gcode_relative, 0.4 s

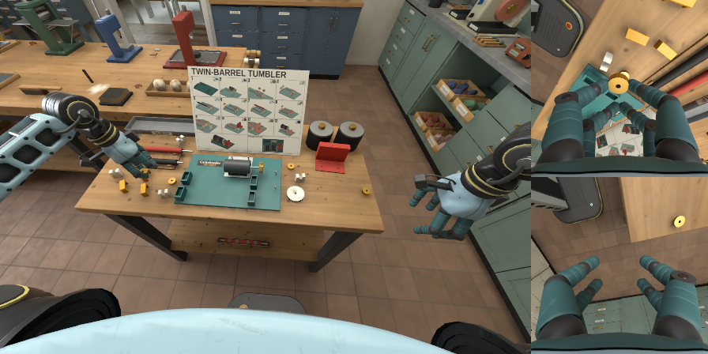R 332 -341 176, 0 0 -100, 98 -21 0, 52, tips 19 -34 131, 19 34 131, -19 34 131, -19 -34 131. L 460 390 126, 12 -17 -98, 74 67 -2, 20, tips 19 16 130, 19 -20 131, -19 -6 130, -19 6 130. Base. Camera 125 6 582, 58 4 -81, 8 -100 0

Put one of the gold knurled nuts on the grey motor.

T1 G91 G1 X0.0 Y-0.3 Z-0.1 A0.0 B0.0 C0.0 S52.4
T2 G91 G1 X49.6 Y-80.0 Z-0.1 A-0.4 B-0.3 C13.4 S5.1
